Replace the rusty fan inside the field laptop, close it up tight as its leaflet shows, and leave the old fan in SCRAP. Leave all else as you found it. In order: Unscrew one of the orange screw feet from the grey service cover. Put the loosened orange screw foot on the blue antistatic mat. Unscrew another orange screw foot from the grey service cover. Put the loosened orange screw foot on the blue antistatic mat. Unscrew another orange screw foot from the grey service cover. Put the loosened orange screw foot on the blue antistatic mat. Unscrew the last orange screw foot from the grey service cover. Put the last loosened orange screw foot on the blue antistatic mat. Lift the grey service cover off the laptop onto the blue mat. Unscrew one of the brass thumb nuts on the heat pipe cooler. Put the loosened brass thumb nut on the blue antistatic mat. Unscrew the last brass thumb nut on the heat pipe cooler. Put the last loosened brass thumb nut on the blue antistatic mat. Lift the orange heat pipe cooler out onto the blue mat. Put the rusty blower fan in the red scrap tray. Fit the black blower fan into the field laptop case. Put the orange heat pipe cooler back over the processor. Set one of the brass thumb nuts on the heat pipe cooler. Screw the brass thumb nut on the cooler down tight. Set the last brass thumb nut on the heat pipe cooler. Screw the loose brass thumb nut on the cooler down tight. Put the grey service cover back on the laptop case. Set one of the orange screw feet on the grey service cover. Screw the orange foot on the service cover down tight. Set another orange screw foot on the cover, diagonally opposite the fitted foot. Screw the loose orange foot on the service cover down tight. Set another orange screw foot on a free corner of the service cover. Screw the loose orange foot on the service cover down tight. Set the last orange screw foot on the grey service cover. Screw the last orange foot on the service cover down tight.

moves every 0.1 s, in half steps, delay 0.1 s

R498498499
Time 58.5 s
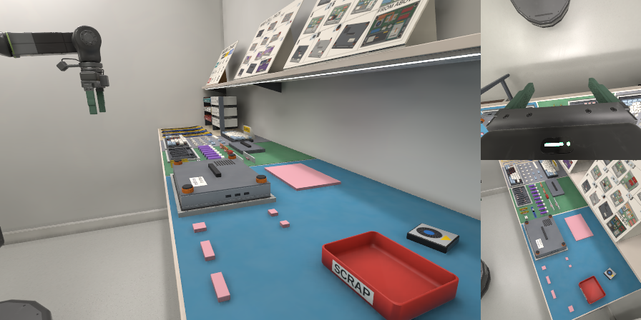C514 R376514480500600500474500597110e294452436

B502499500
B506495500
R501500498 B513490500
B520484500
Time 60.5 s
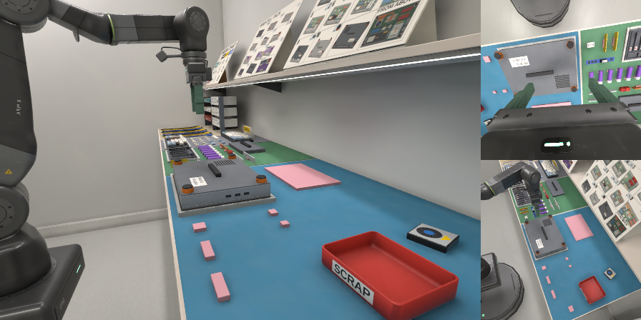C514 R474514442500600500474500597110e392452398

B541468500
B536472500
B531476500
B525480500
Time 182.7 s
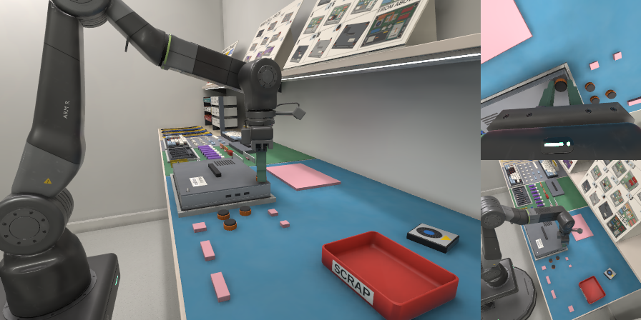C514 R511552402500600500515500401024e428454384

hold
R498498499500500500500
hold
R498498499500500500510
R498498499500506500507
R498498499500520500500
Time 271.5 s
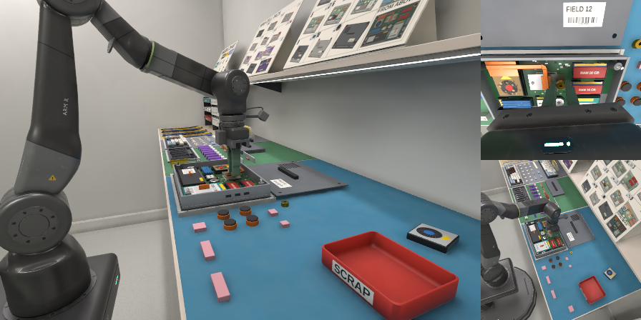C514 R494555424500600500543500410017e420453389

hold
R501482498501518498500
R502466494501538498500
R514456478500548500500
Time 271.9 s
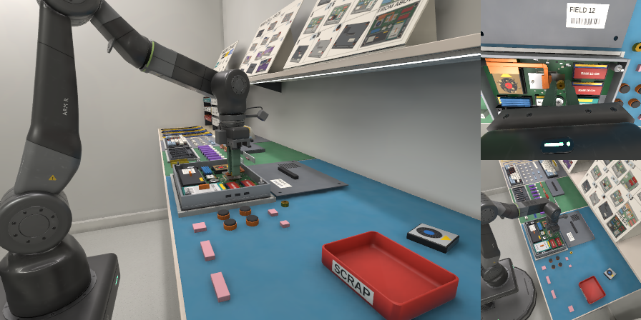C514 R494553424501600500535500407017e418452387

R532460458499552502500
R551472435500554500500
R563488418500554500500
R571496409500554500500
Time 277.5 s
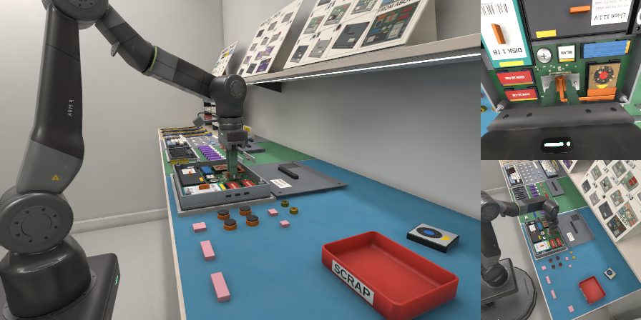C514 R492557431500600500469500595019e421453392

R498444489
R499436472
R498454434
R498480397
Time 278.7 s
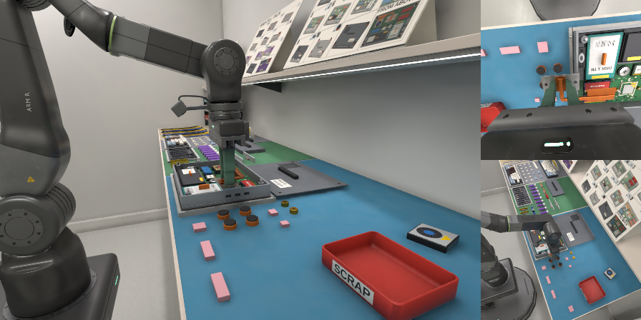C514 R492546375500600501469499595019e408449372

R500506375
R500506377
R501504379
R501506386
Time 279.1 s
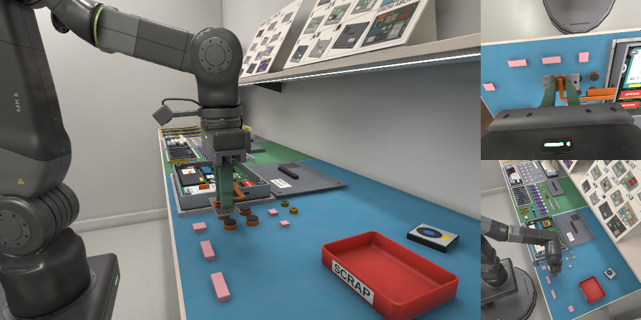C514 R492547349500600501469499595019e411449369

R500518398
R500532417
R501544445
R501550468
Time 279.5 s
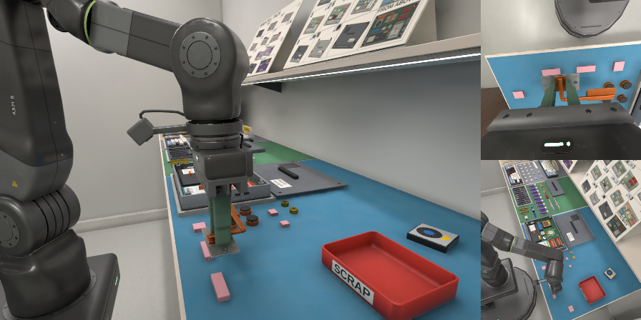C514 R492552329500600500469500595019e419451364

R499546485
R499536496
R500522500
R499510502
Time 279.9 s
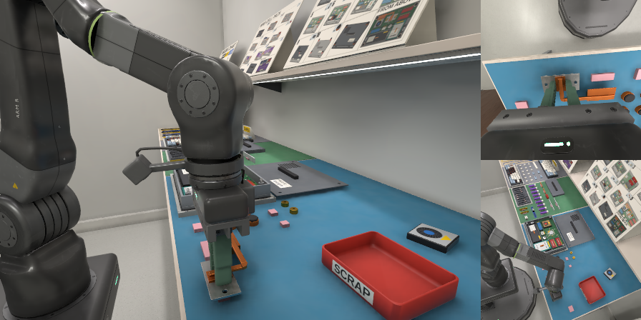C514 R492561326500600500469500595019e423452362

R497504501
hold
hold
hold
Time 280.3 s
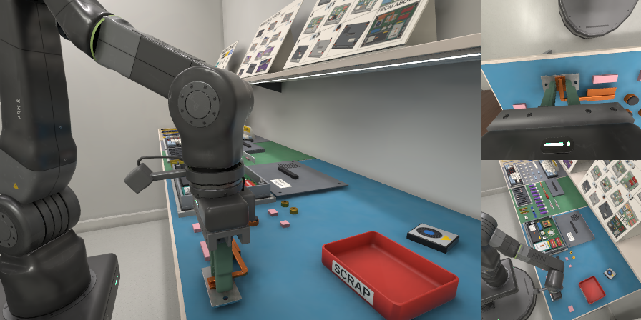C514 R492562326500600500469500595019e424452362

hold
R499498502
R501500504
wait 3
R497500501500500500510
R498500499500500500508
hold
hold
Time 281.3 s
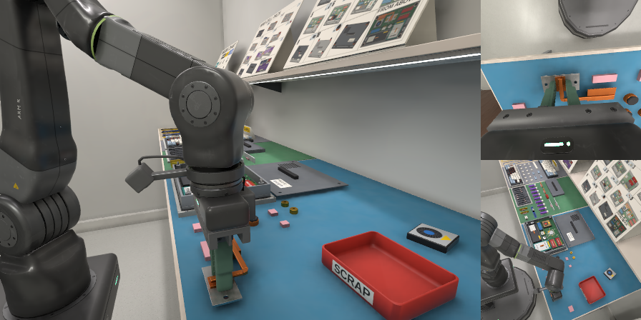C514 R492562326500600500469500595019e424452362

R499500502
hold
R499498502
R499492502
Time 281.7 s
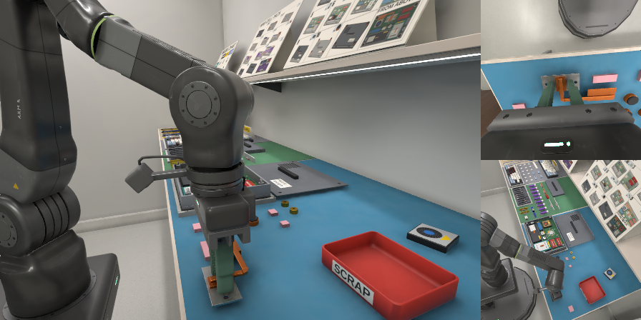C514 R492562326500600500469500595027e424452362

R499484502
R497476501
R498476499
hold
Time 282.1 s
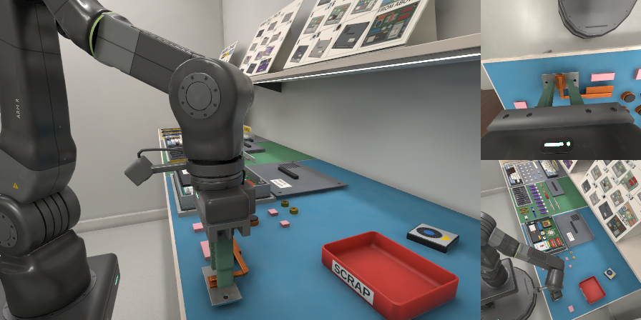C514 R492559327500600500469500595027e421452363

hold
hold
R498498518500472500539
R497496539500442500500
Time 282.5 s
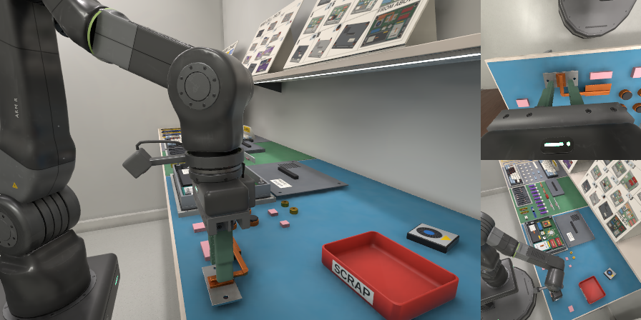C514 R492558327500600500467500594027e421451363

R496492560500430500500
R494490576500428500500
R491488597501428498500
R491486609501430498500
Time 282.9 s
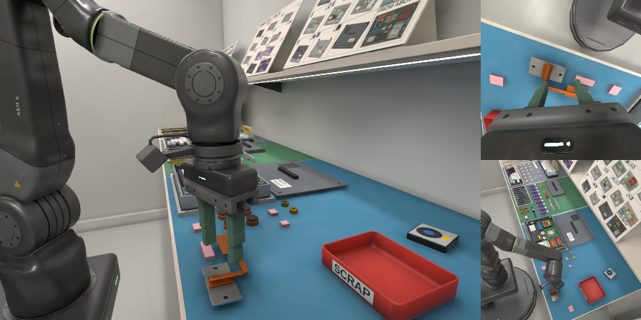C514 R491556340500600500424500566066e415450368

R491484616500430500500
R492486618500430500500
R491486620500430500500
R491486620502430501500
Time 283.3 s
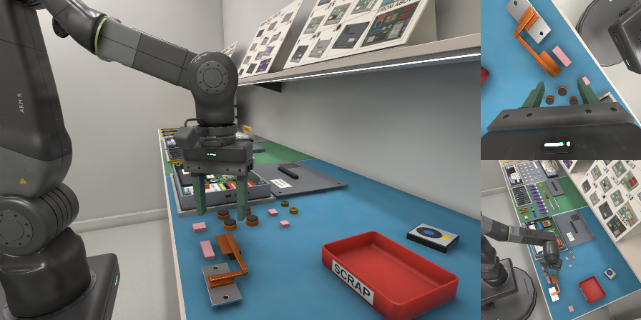C514 R489554365501600499402501519066e408449372

R492486618502430501500
R492486618502430501500
R494484619502430501500
R494486619502430501500
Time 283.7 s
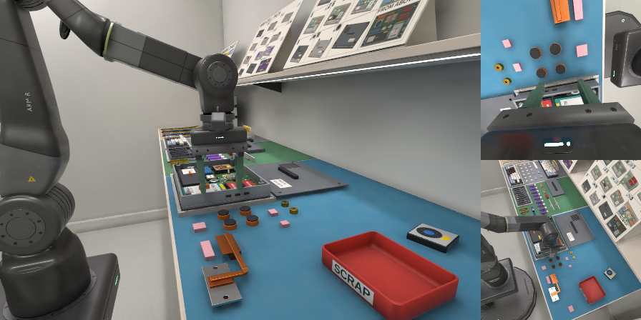C514 R487551390500600499405500467066e407449375

R491486620500428500500
R491486620500428500500
R494486619502430501500
R494486617502430501500
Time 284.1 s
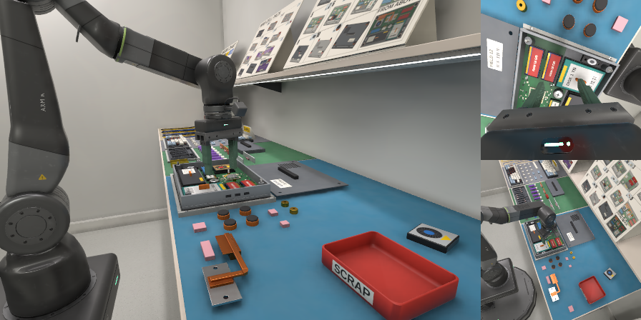C514 R486548416500600499435499424066e410450382

R492486616502430501500
R492490612502430501500
R494502600502430501500
R496514583502430501500
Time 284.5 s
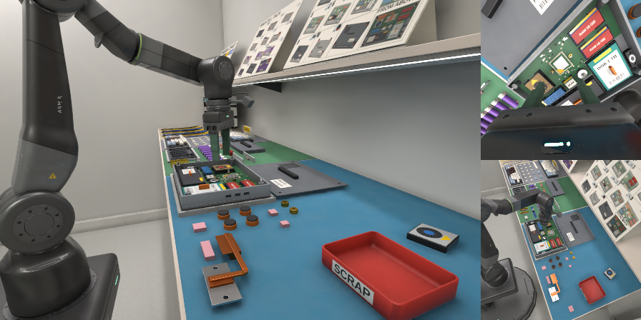C514 R484545440500600499482499402066e415452391

R497532556502432501500
R499546532502436501500
R500548513503460499500
R499538502501486498500
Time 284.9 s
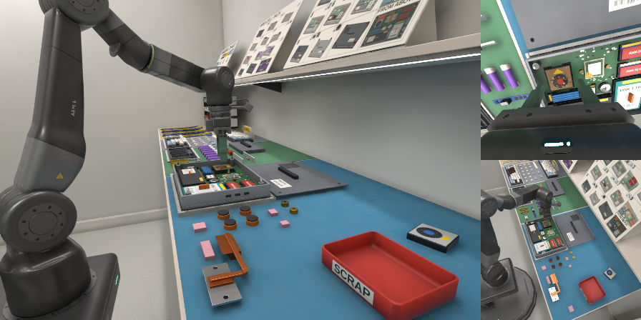C514 R484553451500600500529500404066e419455398

R499524497
R499514497
R499506497
R501502498
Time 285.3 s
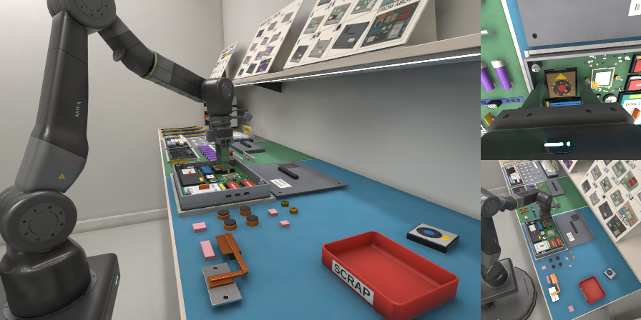C514 R483558451501600500531499405066e420455400

hold
hold
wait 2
R499498497
R499498496
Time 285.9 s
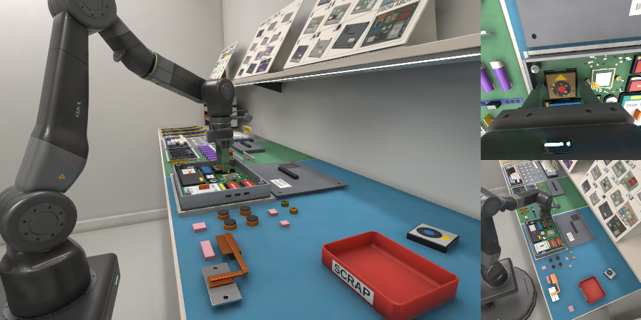C514 R484558451501600500531500405066e420455400

hold
hold
hold
R499498497500500500484
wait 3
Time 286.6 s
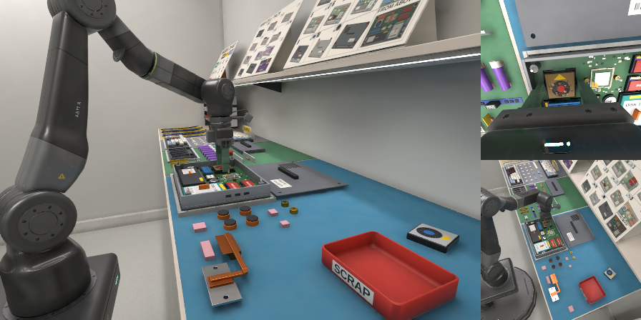C514 R484558450501600500531500405058e420455400

hold
hold
R498488499
R498470499
R503450491502510501500
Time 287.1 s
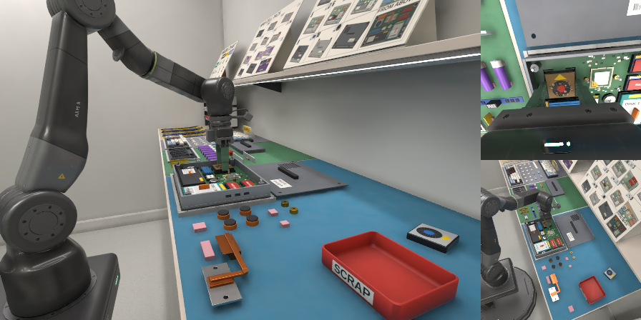C514 R484556450501600500531500405057e419455399

R511438474502530501500
R528446446500548500500
R543468416500560500500
R555492394500566500500
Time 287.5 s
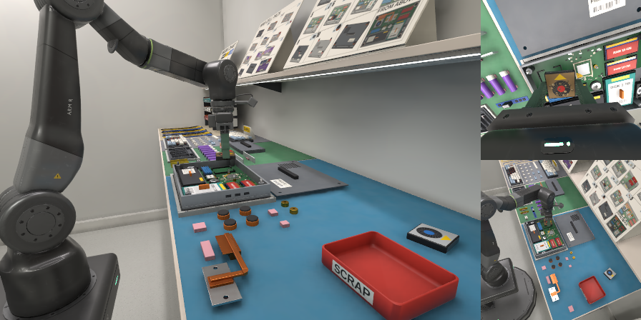C514 R489546440500600501500501400057e417453392

R557502387500568500500
R557506387498568499500
R559506387498568499500
R559506387498566499500
